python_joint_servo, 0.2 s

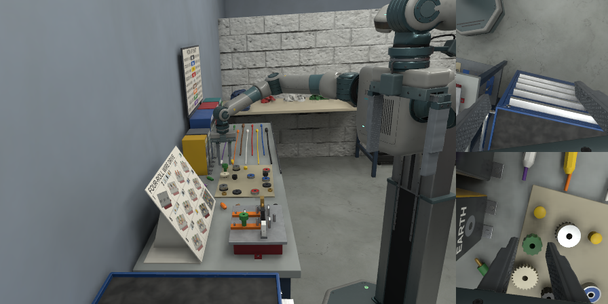R joints 87 73 -107 85 -89 70 119, 543 -604 62, 0 0 -100, -96 29 0, 43. L joints -17 127 22 96 126 -88 18, 510 490 449, 0 0 -100, 0 100 0, 128. Torso joints 819. Base. Camera 994 969 684, -27 -91 -33, -95 30 -5
right.servo_j([1.524, 1.275, -1.873, 1.491, -1.554, 1.223, 2.083])
right.gripper.move(0.043)
left.servo_j([-0.295, 2.224, 0.391, 1.678, 2.192, -1.528, 0.321])
left.gripper.move(0.128)
torso.move(0.819)
base.move(0.000, 0.000, 0.000)

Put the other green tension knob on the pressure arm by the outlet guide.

right.servo_j([1.510, 1.268, -1.890, 1.483, -1.554, 1.190, 2.083])
left.servo_j([-0.293, 2.225, 0.391, 1.677, 2.192, -1.530, 0.321])
